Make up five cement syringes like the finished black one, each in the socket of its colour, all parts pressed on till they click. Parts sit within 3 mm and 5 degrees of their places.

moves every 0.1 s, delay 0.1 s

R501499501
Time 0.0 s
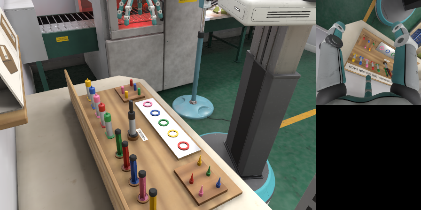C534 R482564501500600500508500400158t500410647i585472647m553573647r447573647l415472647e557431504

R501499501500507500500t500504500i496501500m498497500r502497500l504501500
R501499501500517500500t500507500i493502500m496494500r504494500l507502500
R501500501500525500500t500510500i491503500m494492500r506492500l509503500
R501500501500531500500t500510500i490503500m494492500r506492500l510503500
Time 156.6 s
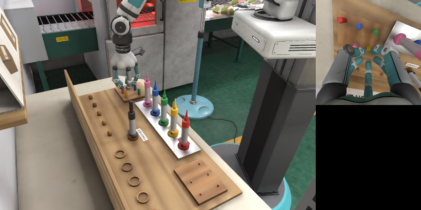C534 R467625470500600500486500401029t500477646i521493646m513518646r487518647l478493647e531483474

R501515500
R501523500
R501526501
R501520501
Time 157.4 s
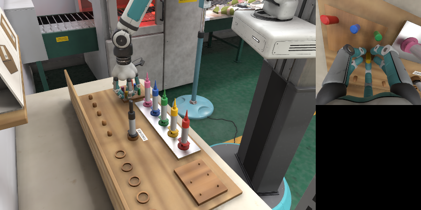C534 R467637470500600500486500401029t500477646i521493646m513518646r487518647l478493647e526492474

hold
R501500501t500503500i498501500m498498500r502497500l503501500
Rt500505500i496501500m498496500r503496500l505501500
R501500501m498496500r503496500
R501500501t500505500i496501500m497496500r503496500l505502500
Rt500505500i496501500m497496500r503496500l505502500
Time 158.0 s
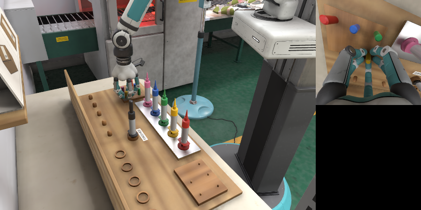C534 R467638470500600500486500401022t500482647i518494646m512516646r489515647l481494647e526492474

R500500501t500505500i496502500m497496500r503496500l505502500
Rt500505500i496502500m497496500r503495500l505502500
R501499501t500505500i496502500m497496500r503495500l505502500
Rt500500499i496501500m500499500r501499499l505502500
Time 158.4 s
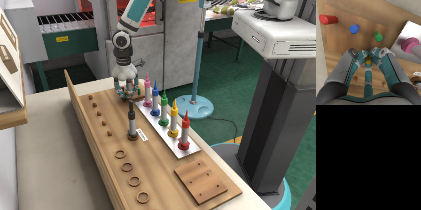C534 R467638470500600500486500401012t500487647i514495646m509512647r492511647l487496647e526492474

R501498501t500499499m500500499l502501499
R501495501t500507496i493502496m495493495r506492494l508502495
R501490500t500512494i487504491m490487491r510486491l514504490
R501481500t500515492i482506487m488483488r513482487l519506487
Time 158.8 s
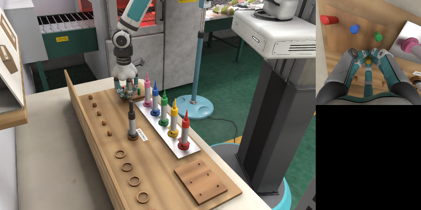C534 R467637470500600500486500401011t500487646i513496647m508511647r493510647l488496647e526491474

R502472500
R504460497500502500500i483506489l517505489
R506452493500504500500
R510450488500504500500
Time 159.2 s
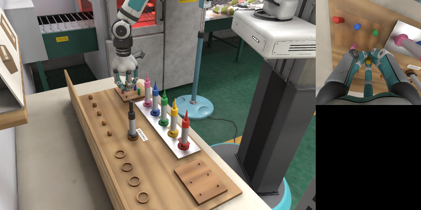C534 R467626469500600500484500401007t500488646i512496646m507510646r494509647l490497646e531483474

R515452484500505499500
R519456479500505499500
R522460474499505499500
R526465470499505500500
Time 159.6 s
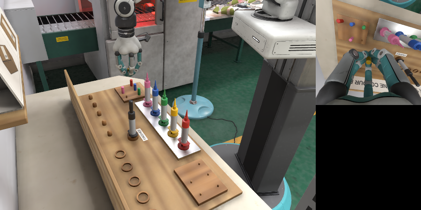C534 R473606462500600501477500403007t500488646i512496646m507510646r494509647l490497646e543468471

R528470467500505500500
R531475465500505499500
R532480463500505499500
R533485462499505500500t500514492i484507490m490484489l517504489
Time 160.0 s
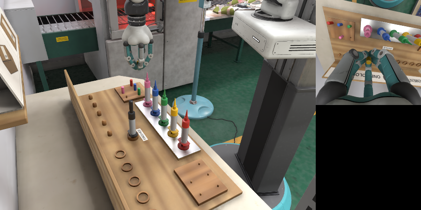C534 R485593448500600500470500405007t500488646i512496646m507510646r494509647l490497646e555458466

R533489461499505500500
R533493461500506499500
R534497460500506499500
R534502460499505500500
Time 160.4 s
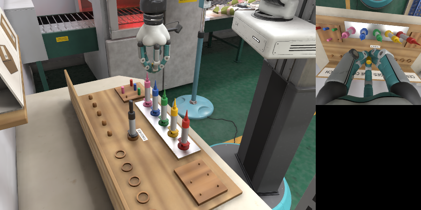C534 R499588431500600501462501407007t500488646i512496646m507510647r494509647l490497646e565453460

R533506462499504500500
R528511469499503500500
R521514476
R512513487t500515491m490483488l516504490
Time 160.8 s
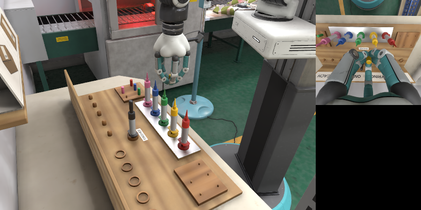C534 R512591414499600501456500410007t500488646i512496646m507510647r494509647l490497646e569453454

R506510495
R503505499
hold
hold
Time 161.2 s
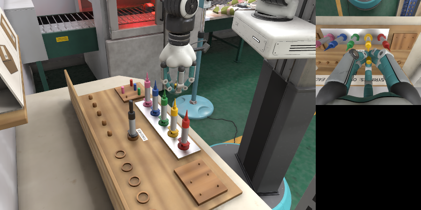C534 R515595410500600500456500410007t500488646i512496646m508510647r494509647l490497646e568455450

hold
hold
R500504502
R500509503500501499500
R500510502
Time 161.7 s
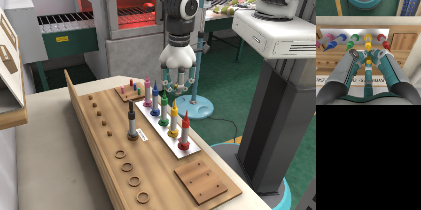C534 R515597411500600500456500410007t500488646i512496646m508510647r494509647l490497646e568455450

R500508501l515504491
R501507501
R501507501
R501510501
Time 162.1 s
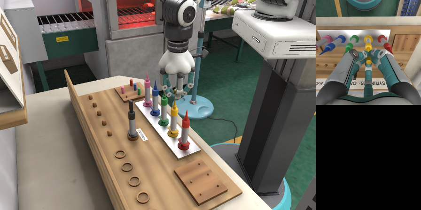C534 R515601411501600500456500410007t500488646i512496646m508510647r494509647l490496646e565457448

R501512501
R501512501
R501510501
R501506502
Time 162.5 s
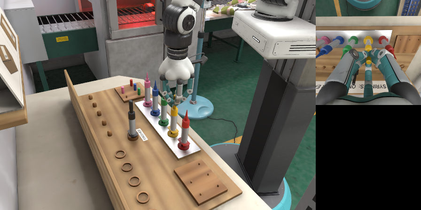C534 R515606411501600500456500410007t500488646i512496646m508510647r494509647l490496646e562460446

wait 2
R501500501
Rt500512493i488505493m492487491r509487491l511503494
Rt500504498i496502498m497495497r503495497l504501498
Rt500499500i501500500m500501500r500501500l499500500
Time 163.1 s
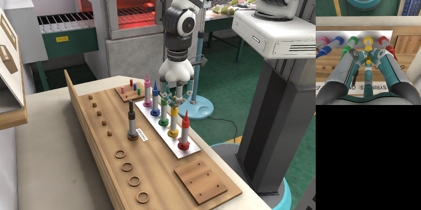C534 R515607411501600500456500410008t500488646i512496646m508510647r494509647l489496647e562460446

hold
Rt500499500m500501500r500500499
Ri501500500m501500500r500500499l499500500
Rt500497499i503499499m502502499r498502499l497499499
Rt500493499i507498499m504505499r495507499l492497499
Rt500490500i509497500m505508500r492510500l490497500
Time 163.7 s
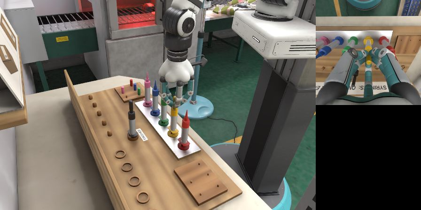C534 R515607411501600500456500410014t500485646i515495646m509512646r492511646l487496646e561461446

Rt500493501i507498501m504506501r495507501l492497501
Ri503499501l496499501
hold
hold
R501504501r500499500
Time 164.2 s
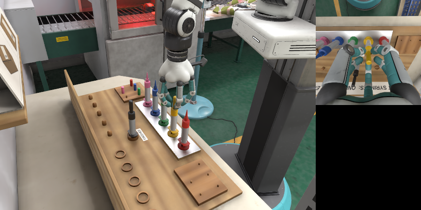C534 R515607411501600500456500410031t500477647i522493647m514519647r486519647l478493647e561461446

R502510501
R502520501
R501527501
R501531501
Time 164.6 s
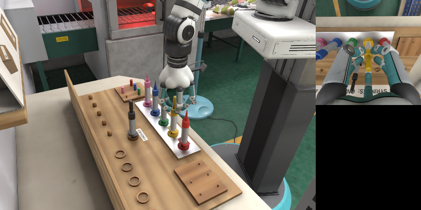C534 R515614411501600500456500410031t500477647i522493647m514519647r486518647l478493647e559463444

R501530501
R501524501
R502518501
R502515502
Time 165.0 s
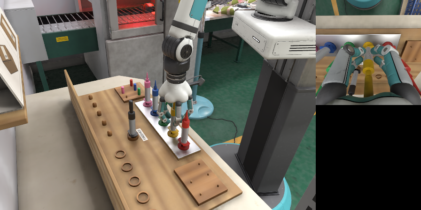C534 R515625411501600500456501410031t500477647i522493647m514519647r486518647l478493647e553471439

R503516503
R503517503
R504516503
hold
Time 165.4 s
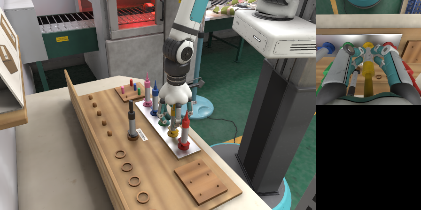C534 R515626410500600499455499410031t500477647i522493647m514519647r486518647l478493647e551473438

hold
R504500504
R504484504
R501464502
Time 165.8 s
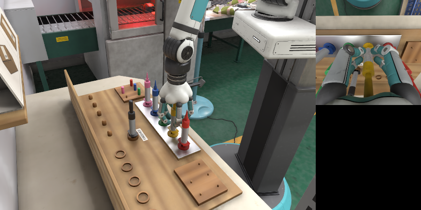C534 R516625411501600500455500410031t500477647i522493647m514519647r486518647l478493647e552472439

R501448501
R501443502
R499446504
R489455513
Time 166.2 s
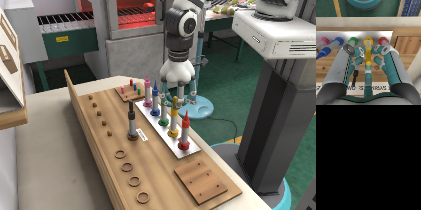C534 R516604411500600500456500410031t500477647i522493647m514519647r486518647l478493647e562460446

R477466523
R466480529
R459493530
R456503530
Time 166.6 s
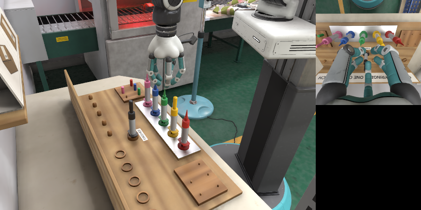C534 R505592421501600500456500410031t500477647i522493647m514519647r486518647l478493647e566455455

R455508529
R458511531
R461513533
R466515537
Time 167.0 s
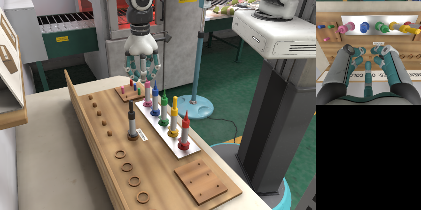C534 R486596433501600500456500410031t500477647i522493647m514519647r486518647l478493647e554461458

R471517541
R477518545
R482519546
R486521547
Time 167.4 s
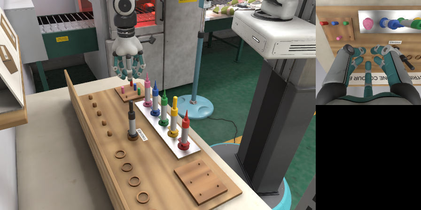C534 R473604451501600500456500410031t500477647i522493647m514519647r486518647l478493647e544468465

R487523547
R486525545
R484526542501500501500
R485526535
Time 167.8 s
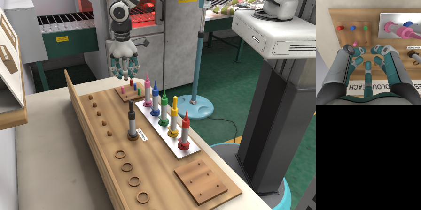C534 R467614470501600500456500410031t500477647i522493647m514519647r486518647l478493647e536475474

R487525527
R492519516
R497512507
R500505502
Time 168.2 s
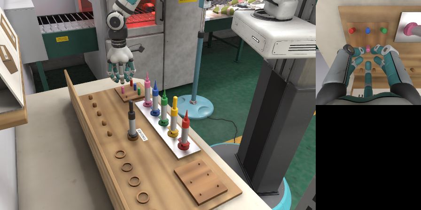C534 R462624480501600500456501410031t500477647i522493647m514519647r486518647l478493647e530485479

hold
hold
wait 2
R500507500
R500516500
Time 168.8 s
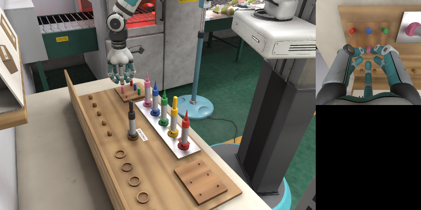C534 R462625480500600500456501410031t500477647i522493647m514519647r486518647l478493647e529486480

R500524500
R501526500
R502520500
R501511501
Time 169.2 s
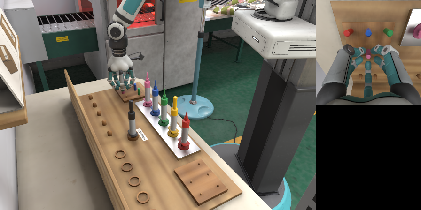C534 R461634480501600500456501410031t500477647i522493647m514519647r486518647l478493647e526492479

R501503501499500501500
hold
hold
hold
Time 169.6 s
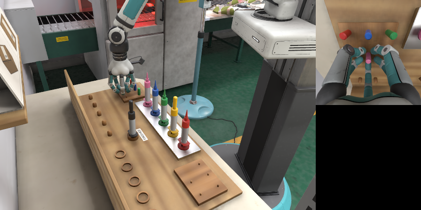C534 R461637480500600500456500410031t500477647i522493647m514519647r486518647l478493647e525494480

R500500500t500503500i498501500m498498500r502498500l502500500
R500501500t500506500i495502500m496495500r503496500l505501500
Rt500506500r504496500
R501500501t500506500i495502500m496495500r504495500l505502500
Rt500506500i495502500m496495500r504495500l505502500
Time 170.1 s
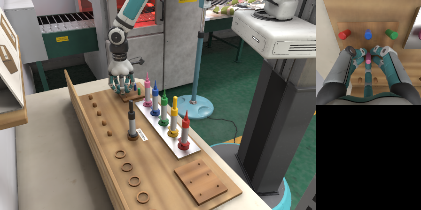C534 R461638480500600500456500410022t500481647i519494647m511515647r489516647l482494647e525495480

Rt500506500i495502500m496495500r503495500l505502500
Rt500506499i494502499m496494499r504495499l506502499
Rt500503499i494502499m499498499r504495499l506502499
Rt500501499i498500500r501499499l506502500
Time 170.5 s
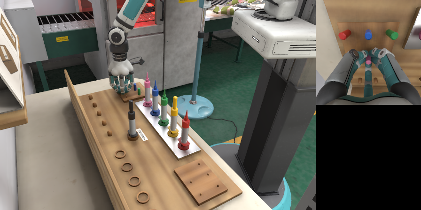C534 R461638480500600500456500410011t500487648i513496647m508511648r492511648l487496647e525495480

R501498501t500506497i495501497m495493496r504494496l505502497
R501495501t500511494i488504492m491487491r508489491l511504492
R501491500t500515492i481506488m487482487r511484488l517505488
R501482500t500515492i482506488r512484488l517506488
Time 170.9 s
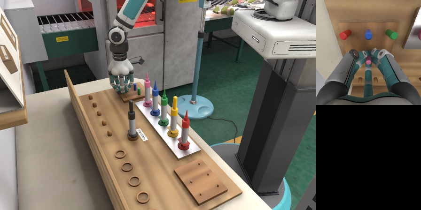C534 R461637480500600500456500410009t500488647i512496647m507510648r493510647l489496647e525494480

R502473500
R507463496l516506489
R514458491i482504488
R521458485
